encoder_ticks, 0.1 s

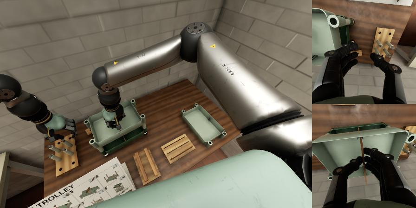R joints 99 2 -109 95 -63 -1 79, 490 93 278, 13 14 -98, -26 96 11, 0, tips 0 -10 144, 23 6 147, 0 7 146, -23 7 146. L joints 109 57 -120 113 -73 3 69, 476 320 288, 1 0 -100, -26 97 0, 30, tips 0 24 145, 23 -22 146, 0 -23 146, -23 -23 146. Torso joints 811. Base. Camera 128 -19 831, 59 -17 -79, -28 -96 0
3176,2074,812,3131,1330,2041,2944,0,0,-10,144,23,6,147,0,7,146,-23,7,146,3283,2691,687,3330,1215,2087,2832,30,0,24,145,23,-22,146,0,-23,146,-23,-23,146,811,0,0,2048

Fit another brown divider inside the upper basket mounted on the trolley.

3164,2063,808,3095,1327,2071,2923,0,0,1,139,23,1,143,0,0,144,-23,2,144,3283,2692,687,3330,1215,2087,2832,30,0,24,145,23,-22,146,0,-23,146,-23,-23,146,811,0,0,2048
